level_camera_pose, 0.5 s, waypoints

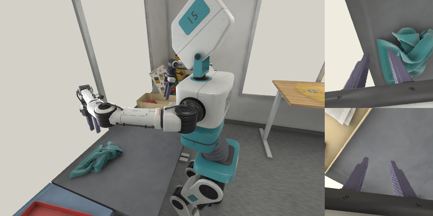R 1 474 1063, -25 97 -5, 21 0 -98, 50. L -451 528 744, -7 100 0, 89 6 -46, 44. Base. Camera 676, -3 47 88, 100 6 0
R500619516475597495521500402050 L387632436493600500589506454044 B500500500

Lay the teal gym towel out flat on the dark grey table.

R500618516 L386660435505600497588495453044
